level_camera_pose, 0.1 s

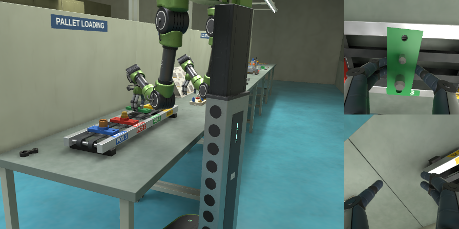R 141 358 2107, 0 100 0, -76 0 -65, 80, tips 0 -49 145, 12 48 147, -12 48 147. L -194 412 1779, -4 100 -4, 43 5 90, 52, tips 0 34 145, 12 -35 146, -12 -35 147. Base. Camera 525, 1 24 97, 100 -3 0
R535590777500600500424500435080t500500500i500500500m500500500 L452603695496600496543505590052t500500500i500500500m500500500 B500500500

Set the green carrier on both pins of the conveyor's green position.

Rt500499500 L456605695500600497538503593038t500482496i500515497m500514497
